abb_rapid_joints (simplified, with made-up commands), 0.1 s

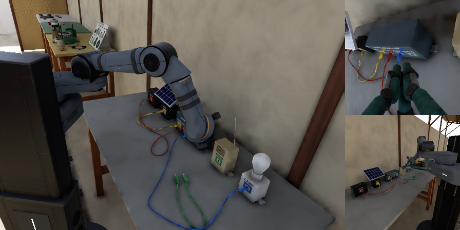R joints 62 49 67 81 30 81 15, 218 -543 145, 80 -1 -60, -8 -99 -9, 6. Torso joints 865. Base. Camera -637 -494 690, 87 6 -48, 10 -99 7
MoveAbsJ [61.9,48.9,67.1,81.2,30.4,81.5,15.1], v10, fine, tool0;
g_MoveTo 5.7;
Set_torso [864.6];
Set_base [0.0,0.0,0.0];

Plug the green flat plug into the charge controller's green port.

MoveAbsJ [66.1,46.4,66.9,78.6,20.8,79.8,20.0], v300, fine, tool0;
g_MoveTo 7.8;
